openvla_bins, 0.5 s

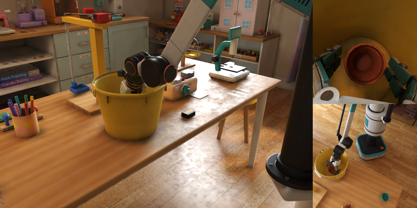R -112 27 1137, -21 64 74, 89 -19 42, 107. Camera 556, 0 -91 -41

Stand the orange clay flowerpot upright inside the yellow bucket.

129 78 102 128 128 128 228
